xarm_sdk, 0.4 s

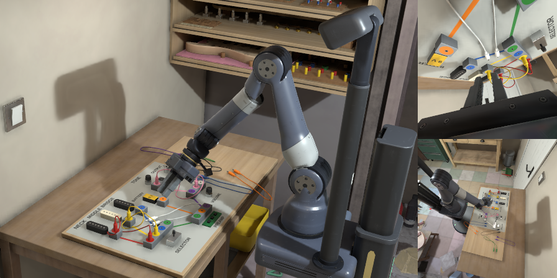R 486 147 109, 35 61 -71, -86 51 0, 20. Base. Camera -272 1505 1035, 37 -82 -43, -90 -43 5
arm.set_servo_cartesian([486.4, 147.3, 108.8, 179.7, 44.8, -120.5])
arm.set_gripper_position(152)
base.move(0.0, 0.0, 0.0)

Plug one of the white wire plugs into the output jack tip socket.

arm.set_servo_cartesian([485.2, 148.1, 59.2, 179.9, 44.8, -121.0])
